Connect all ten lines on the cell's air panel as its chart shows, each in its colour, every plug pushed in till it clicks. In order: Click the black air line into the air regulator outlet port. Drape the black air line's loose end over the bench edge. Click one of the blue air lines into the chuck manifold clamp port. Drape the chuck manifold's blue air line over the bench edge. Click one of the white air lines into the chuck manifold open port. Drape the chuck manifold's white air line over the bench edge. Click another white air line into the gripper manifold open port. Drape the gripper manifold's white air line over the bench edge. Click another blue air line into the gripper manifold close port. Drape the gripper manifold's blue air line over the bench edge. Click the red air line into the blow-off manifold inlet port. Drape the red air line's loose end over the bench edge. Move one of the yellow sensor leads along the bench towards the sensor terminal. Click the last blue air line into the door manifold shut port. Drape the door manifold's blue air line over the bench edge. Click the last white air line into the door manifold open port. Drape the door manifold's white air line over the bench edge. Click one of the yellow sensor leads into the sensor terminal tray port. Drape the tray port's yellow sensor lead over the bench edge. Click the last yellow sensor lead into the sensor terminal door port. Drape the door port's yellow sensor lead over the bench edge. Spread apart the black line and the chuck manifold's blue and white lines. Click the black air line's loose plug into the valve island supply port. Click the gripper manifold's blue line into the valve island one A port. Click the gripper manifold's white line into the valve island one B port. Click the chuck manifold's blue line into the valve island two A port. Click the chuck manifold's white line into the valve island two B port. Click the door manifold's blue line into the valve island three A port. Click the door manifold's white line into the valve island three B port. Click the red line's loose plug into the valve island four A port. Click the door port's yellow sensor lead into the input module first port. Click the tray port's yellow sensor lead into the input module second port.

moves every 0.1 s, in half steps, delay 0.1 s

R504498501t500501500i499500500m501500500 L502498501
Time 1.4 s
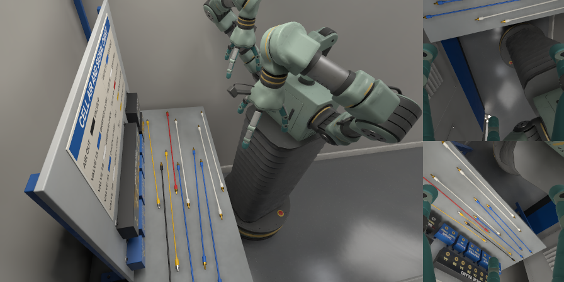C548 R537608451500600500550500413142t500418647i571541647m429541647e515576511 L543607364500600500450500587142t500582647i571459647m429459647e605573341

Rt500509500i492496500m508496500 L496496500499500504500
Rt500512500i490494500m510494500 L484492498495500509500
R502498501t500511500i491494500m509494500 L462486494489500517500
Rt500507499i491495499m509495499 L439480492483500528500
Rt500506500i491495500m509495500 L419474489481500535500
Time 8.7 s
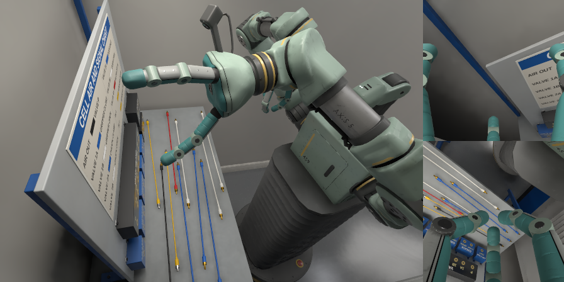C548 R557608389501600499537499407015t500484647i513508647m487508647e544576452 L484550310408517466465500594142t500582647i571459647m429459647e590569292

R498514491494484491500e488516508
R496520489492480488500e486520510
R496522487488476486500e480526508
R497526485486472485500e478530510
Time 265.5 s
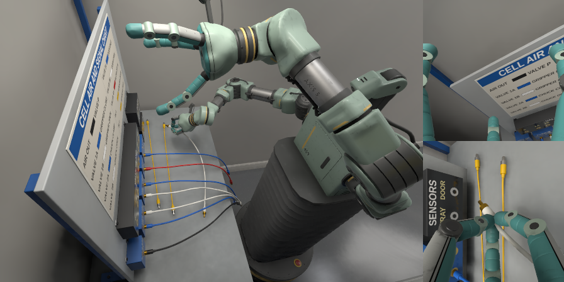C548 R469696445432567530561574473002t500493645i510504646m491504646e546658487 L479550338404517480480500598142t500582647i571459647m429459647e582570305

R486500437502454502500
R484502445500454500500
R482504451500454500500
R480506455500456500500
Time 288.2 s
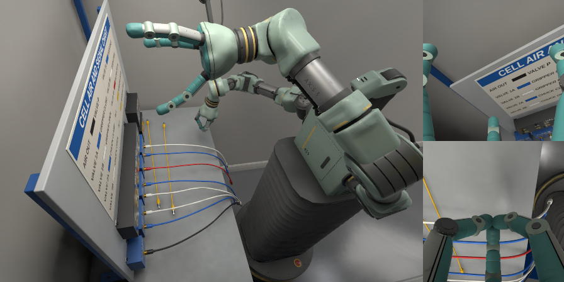C548 R501694448476597498589521460000t500491644i507503642m493503642e558659500 L479550339404517480480500598142t500582647i571459647m429459647e582570305

R374504510531526525500t500494503i507504504m493504504
R374504508531528525500t500495502i506504503
R374504510531528525500
R374506510531526525500
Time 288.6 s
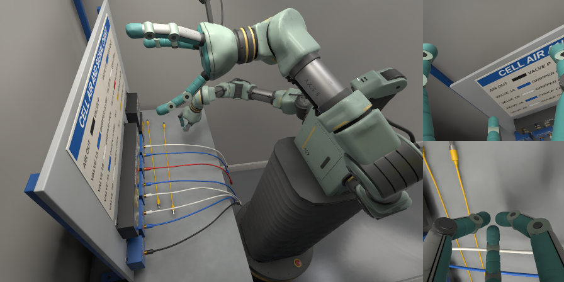C548 R478695450465591520578541452013t500485646i512507646m487507646e546662486 L479550338404517480480500598142t500582647i571459647m429459647e582569305

R377510516529524525500
R383516522527520527500
R389522536523516529500
R394528544521510531500
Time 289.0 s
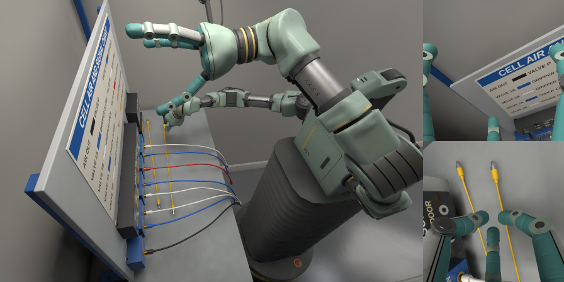C548 R456698454456581539564558450015t500485647i513508646m486507646e539665471 L479550338404518480480500598142t500582647i571459647m429459647e582569305

R406534551519506531500
R418540551517504529500
R436540544513502522500
R453536536511502518500
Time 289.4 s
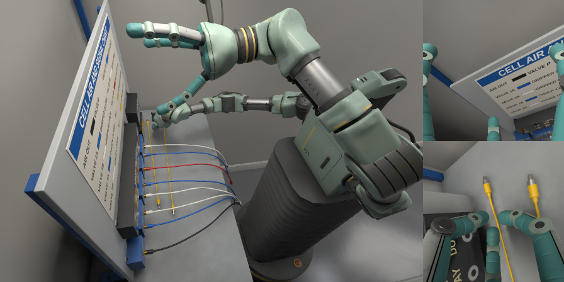C548 R441705464447569549552572454015t500485647i513508646m486507646e536666465 L480550339404517480480500598142t500582647i571459647m429459647e582569305

R471524523
R484516513504502508500
R494506506
hold
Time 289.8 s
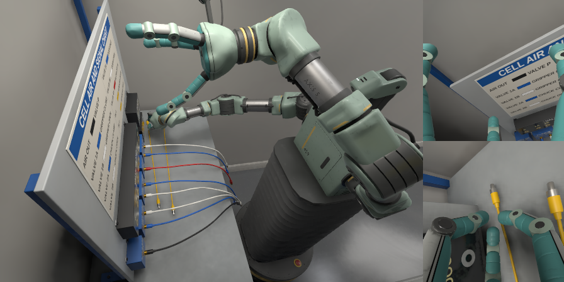C548 R436708467444565551548576456015t500485647i513508646m486507646e535667462 L480550338404517480480500598142t500582647i571459647m429459647e582569305

R504498500
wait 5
R506494498
hold
hold
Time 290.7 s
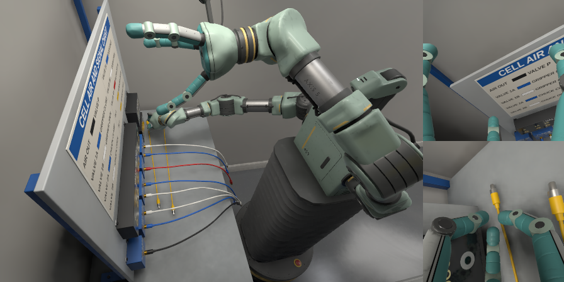C548 R436709467443565551547576456015t500485647i513508646m486507646e536667463 L479550338404517480480500598142t500582647i571459647m429459647e582569305

hold
R498502504
R492508510
R479520519502500500500
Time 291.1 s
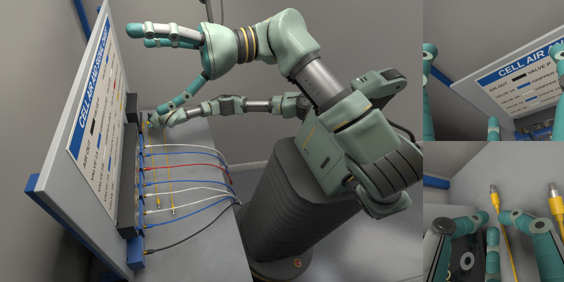C548 R435710468444565551547576456015t500485647i513508646m486507646e535667462 L480550339404517480480500598142t500582647i571459647m429459647e582569305

R471528525
R471532525
R479532519
R492524512
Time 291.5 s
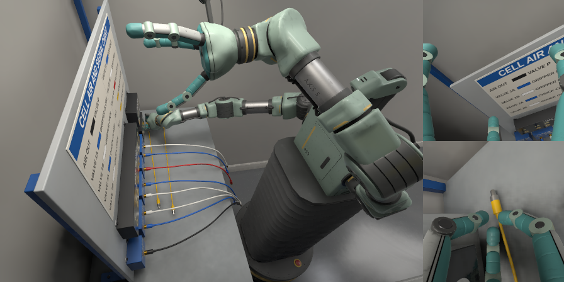C548 R430716472444565552548576456015t500485647i513508646m486507646e532666454 L479550338404518480480500598142t500582647i571459647m429459647e582569305

R500514506
R506506500
Rm500501501
Rm500502501
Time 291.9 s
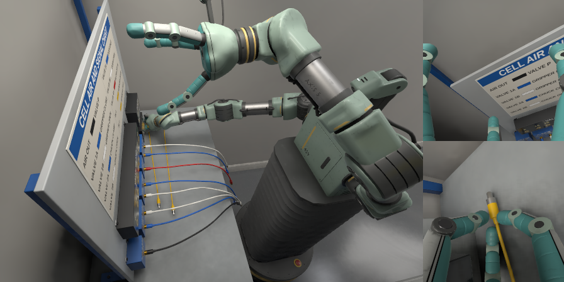C548 R429717473443564552547577457013t500485647i513506646m487505646e531666451 L480550338404517480480500598142t500582647i571459647m429459647e582569305

Ri501503501m500503501
hold
Ri501504501m500504501
Rt500505500i496501501m504501501
R508506500i496500501m504500501
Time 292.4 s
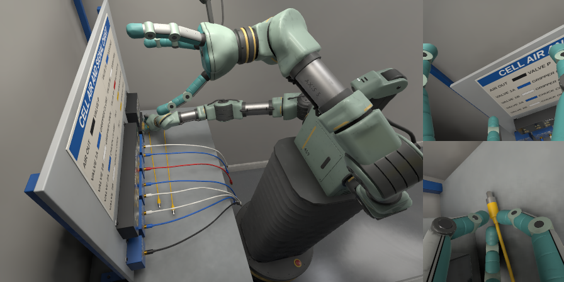C548 R429717473443564552547577457013t500485647i513506646m487505646e531666451 L480550338404517480480500598142t500582647i571459647m429459647e582569305

R508508500t500505500m504500501
R508510500t500505500i499502500m505499500
R508510500t500505500m505500500
R508512502t500500499m506500500
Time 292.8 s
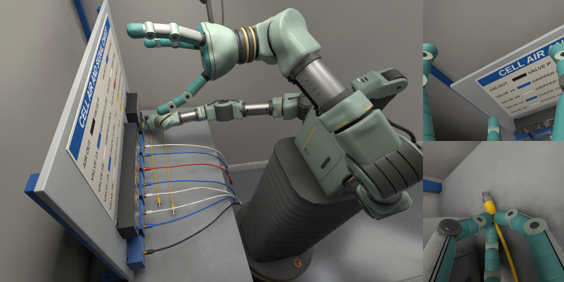C548 R429718473443564552547577457005t500490647i511503646m491503647e531666450 L480550338404517480480500598142t500582647i571459647m429459647e582569305

R508514502500500498500t500500499m506499500
Rm506499500
Rm507500499
Rt500508496i492501497m510498495
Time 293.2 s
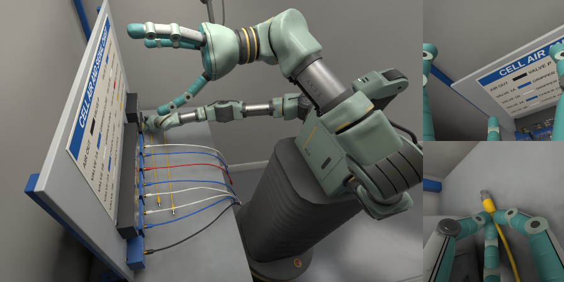C548 R429718472443564552547577458004t500488648i512501645m494499648e531666448 L480550338404517480480500598142t500582647i571459647m429459647e582570305

Rt500509496
hold
hold
hold
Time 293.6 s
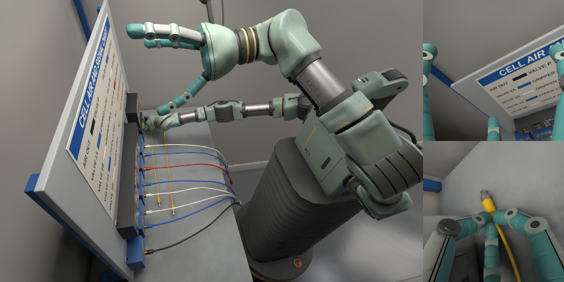C548 R429718472443563552547577458003t500488647i511501645m495500647e531666448 L480550338404517480480500598142t500582647i571459647m429459647e582570305

R514508504
R518502505
R528494507
R536484509
R544472510
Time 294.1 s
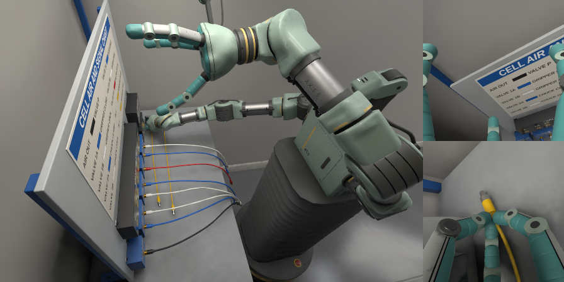C548 R431718473443564552547577458002t500489647i510502645m495501647e534668456 L479550338404518480480500598142t500582647i571459647m429459647e582569305

R550458508
R556448504500494500500
R558446498500488500500
R560446490500480500500
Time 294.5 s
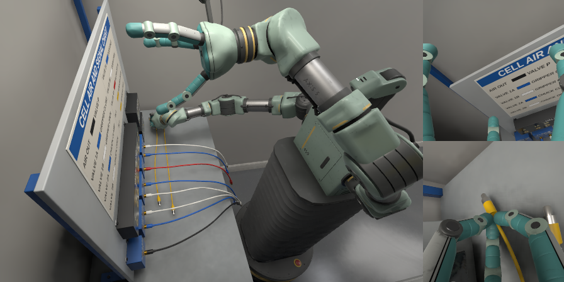C548 R438712475442564551548577458001t500491646i510503645m495502647e540669471 L480550339404517480480500598142t500582647i571459647m429459647e582569305

R544460490500484500500
hold
hold
hold
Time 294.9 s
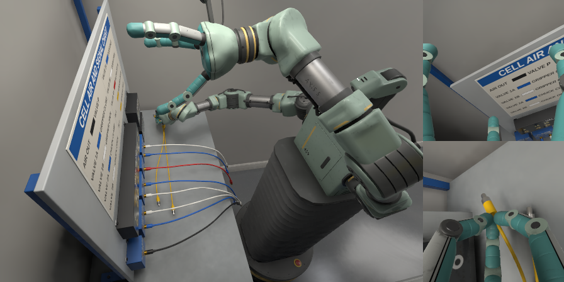C548 R445706473438564546552577462001t500491646i510503645m495502647e544669479 L480550339404517480480500598142t500582647i571459647m429459647e582569305

R502496498
hold
hold
hold
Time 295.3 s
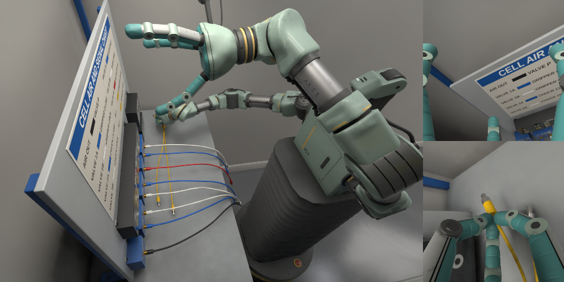C548 R445706473439564546552577462001t500491646i510503645m495502647e544669479 L479550338404518480480500598142t500582647i571459647m429459647e582569305

R508492496500496500500
R514486490500492500500
R525476485502484500500
R535466479502478500500
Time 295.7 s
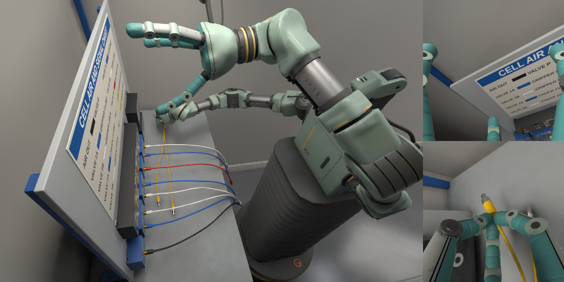C548 R446705472437564544553577464001t500491646i510503645m495502647e545668481 L479550339404517480480500598142t500582647i571459647m429459647e582569305

R545458474502470500500
R549456468500464500500
R545462462500458500500
R540470457500456500500
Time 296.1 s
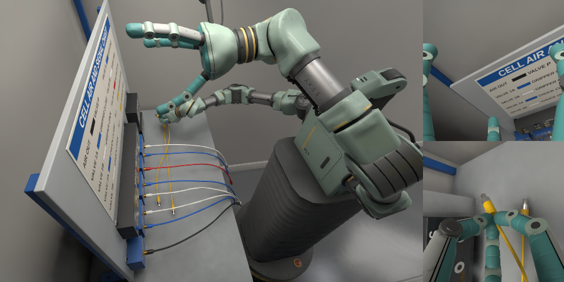C548 R453699468430564533558577475001t500491646i510503645m495502647e552665491 L480550339404517480480500598142t500582647i571459647m429459647e582569305

R530480453500456500500
R524488451498456500500
R514494448498456498500
R508500446498456498500
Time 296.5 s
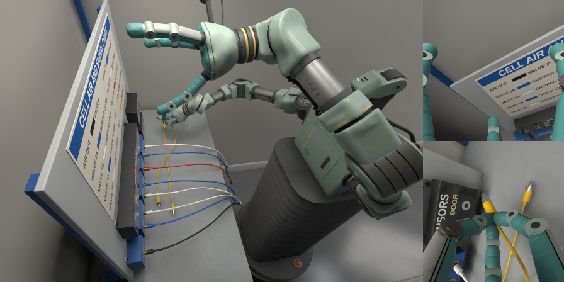C548 R457696459424564513563577491001t500491646i510503645m495502647e557663497 L480550338404517480480500598142t500582647i571459647m429459647e582569305

R498504448498458498500
R492508450498462498500
R487508462498470498500
hold
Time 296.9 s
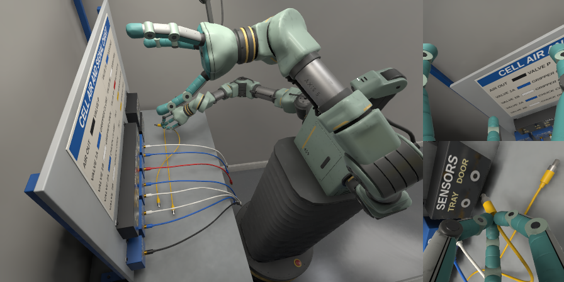C548 R456698450424565494565576506001t500491646i510504645m495502647e556662497 L480550339404517480480500598142t500582647i571459647m429459647e582569305

hold
hold
hold
hold
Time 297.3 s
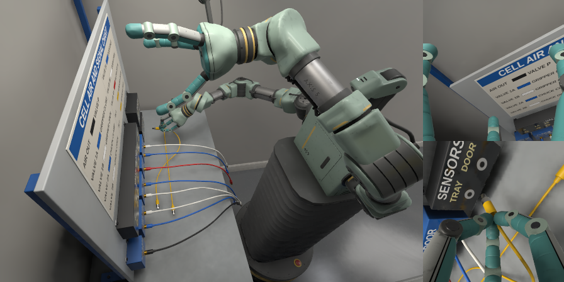C548 R455698448425565490565576509001t500491646i510504645m495502647e556662497 L479550339404517480480500598142t500582647i571459647m429459647e582569305

R502496498
R500498496500498500500
R496500494
R490504492500496500500
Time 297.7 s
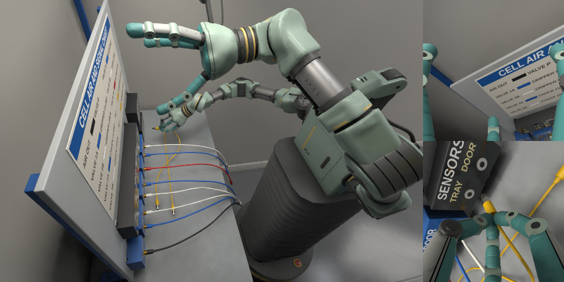C548 R455699448425565489565576509001t500491646i510504645m495502647e556663496 L480550339404517480480500598142t500582647i571459647m429459647e582569305

R484506489500494500500
R482508489500492500500
R482506489500490500500
R486504490
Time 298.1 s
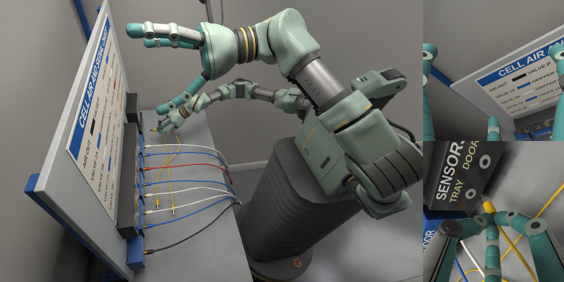C548 R452700446426566486565575512001t500491646i510504645m495502647e554663494 L479550338404517480480500598142t500582647i571459647m429459647e582569305

R490502492500494500500
hold
hold
R502496498
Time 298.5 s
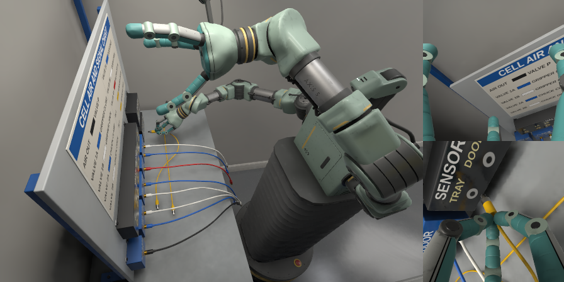C548 R450701445426566484564575513001t500491646i510504645m495502647e553664493 L480550339404517480480500598142t500582647i571459647m429459647e582569305

hold
hold
hold
hold
R500498498500496502500
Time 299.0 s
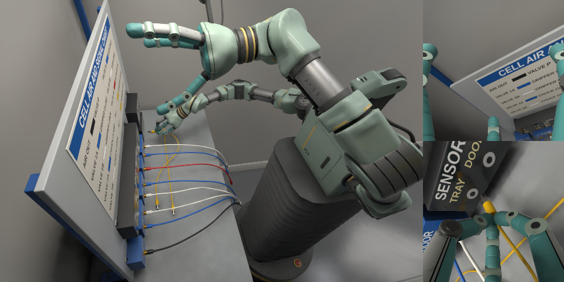C548 R450701445426566484564575513001t500491646i510504645m495502647e553664493 L480550339404517480480500598142t500582647i571459647m429459647e582569305

R496498496500488506500
R492500496500480510500
R488500496498474512500
R490500498498474510500
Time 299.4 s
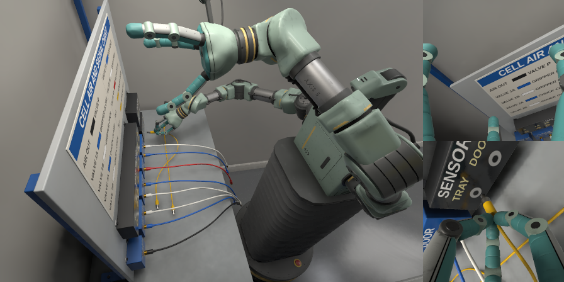C548 R449702445425562477559578519001t500491646i510504645m495502647e554664494 L480550338404517480480500598142t500582647i571459647m429459647e582569305

R492498500498480508500
R496496498500488506500
hold
hold
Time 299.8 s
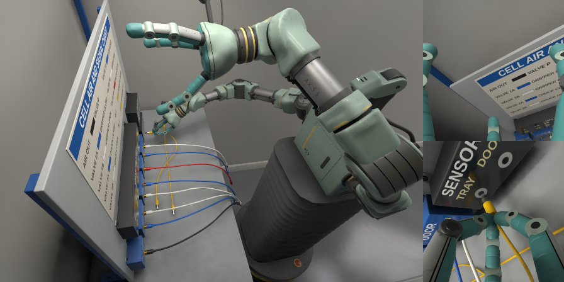C548 R447702445426559469554580524001t500491646i510504645m495502647e554664494 L479550339404517480480500598142t500582647i571459647m429459647e582569305

hold
hold
hold
hold
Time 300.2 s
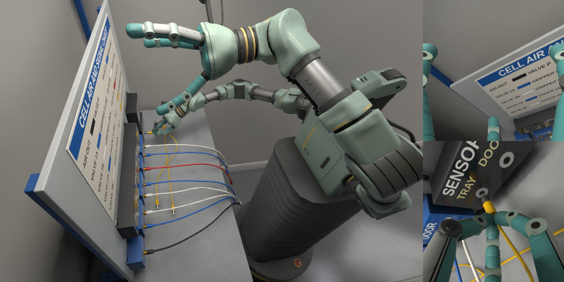C548 R447702444426559469554581524001t500491646i510504645m495502647e554664494 L480550338404517480480500598142t500582647i571459647m429459647e582569305

R500496498
R496496498
R492496498
R492496496
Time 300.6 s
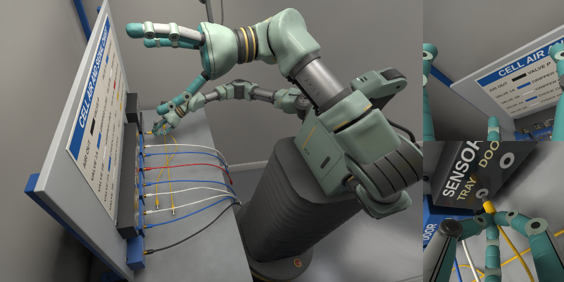C548 R446702444426559469554581524001t500491646i510504645m495502647e554664494 L480550339404517480480500598142t500582647i571459647m429459647e582569305

hold
hold
hold
hold
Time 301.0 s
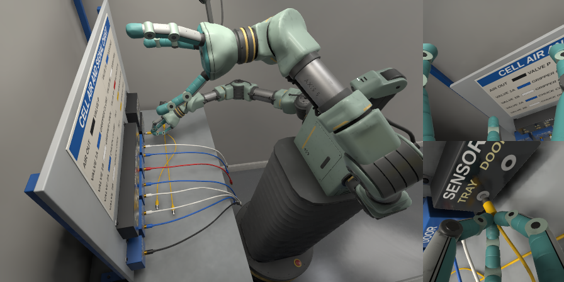C548 R445702444426559469554581524001t500491646i510504645m495502647e553664493 L480550339404517480480500598142t500582647i571459647m429459647e582569305

hold
hold
R500496498
hold
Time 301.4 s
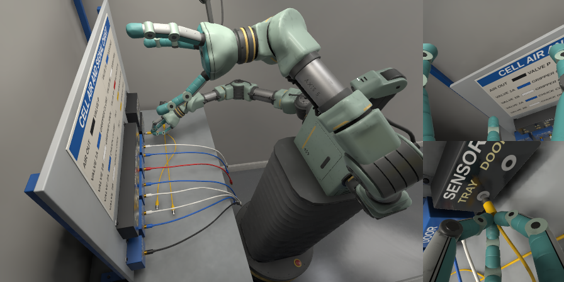C548 R445702444426559469554581524001t500491646i510504645m495502647e553664493 L480550339404517480480500598142t500582647i571459647m429459647e582569305

hold
hold
R500496496
R498496496
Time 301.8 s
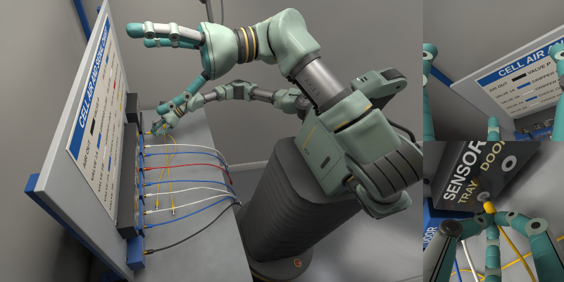C548 R445702444426559469554581524001t500491646i510504645m495502647e553664493 L480550339404517480480500598142t500582647i571459647m429459647e582569305

R496496496
R494498496
R494498496
R494498496
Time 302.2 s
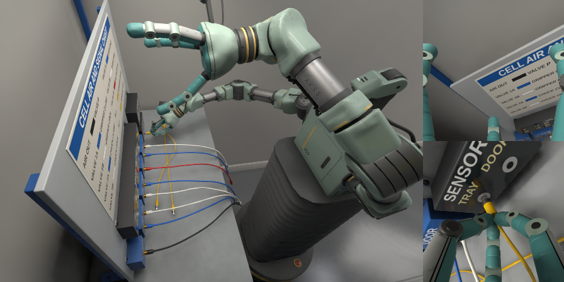C548 R444702444426559469554580524001t500492646i510505646m495503648e552664492 L480550339404517480480500598142t500582647i571459647m429459647e582570305

hold
hold
R498496496
hold
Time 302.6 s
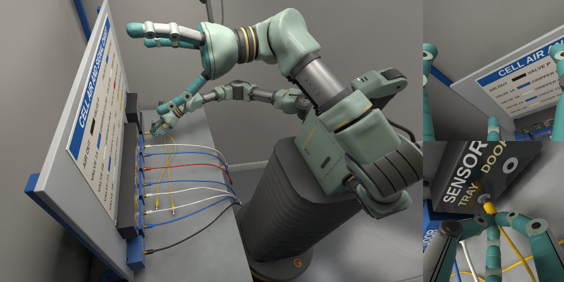C548 R444702444426559469554580524001t500492646i510505646m495503648e552664492 L480550339404517480480500598142t500582647i571459647m429459647e582570305

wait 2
R500496498t500504498i494497497
R502496498t500500499i497499499m504498497
Rt500495500i502501500m496502498
R504498498498500502500t500492501i505503501m491505499
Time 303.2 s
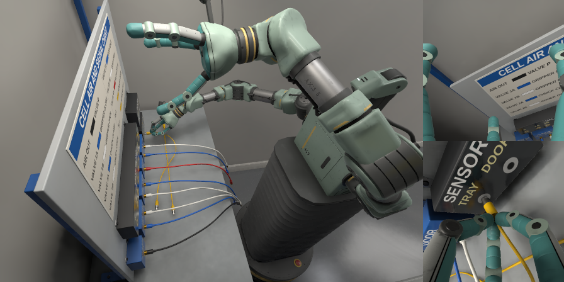C548 R444702444426559469554580524004t500490646i510506646m493504647e552664492 L479550339404517480480500598142t500582647i571459647m429459647e582570305

R504500498498502508500t500493501i505503501m492505499
R506500498495506516500i504502501
R504502498493510526500
R504504498489512534500
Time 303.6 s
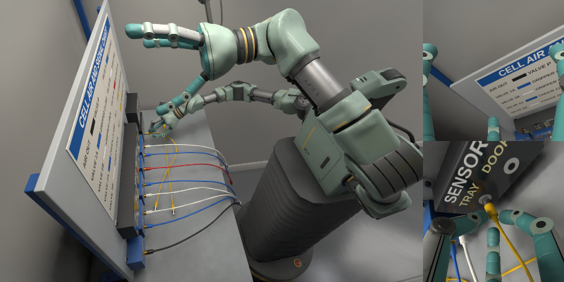C548 R444702444420553470549585520018t500483647i515508647m485508646e554667493 L479550338404517480480500598142t500582647i571459647m429459647e582569305

R502506496487514538500i499500500
R502506494487514540500
R502506494487516542500
R502506496487516542500
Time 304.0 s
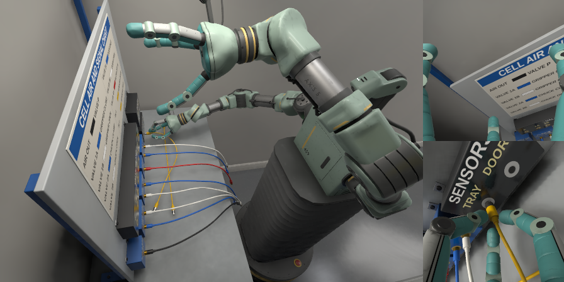C548 R443703443409531474530595510018t500483647i514509647m485509646e561682490 L480550339404517480480500598142t500582647i571459647m429459647e582569305

R502506498489514536500
R502504500491512528500i501500500
R502502502
R502500500498504508500
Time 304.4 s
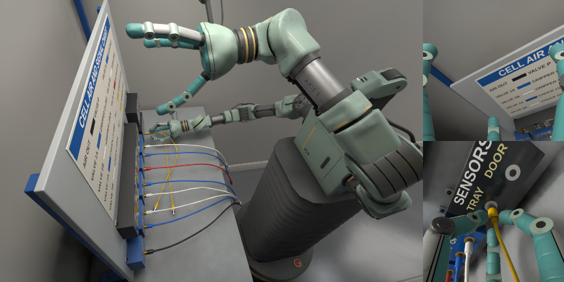C548 R443704443403513479513599503018t500483647i515508647m485509646e566697481 L480550338404518480480500598142t500582647i571459647m429459647e582569305

hold
Rt500505500i496498500m503498500
Rm504498500
Rt500506500i495497500
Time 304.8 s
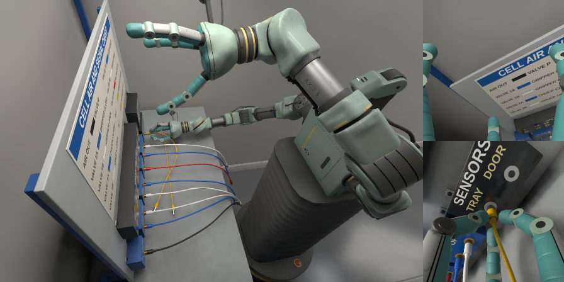C548 R443704444403512479512599502013t500487647i513507647m487508646e567698480 L480550339404517480480500598142t500582647i571459647m429459647e582569305

Rt500506500i495497500m504498500
Rt500502500i495497500m504498501
Rt500500499i499500499m504498500
R502496498t500502499i497498499m501499500
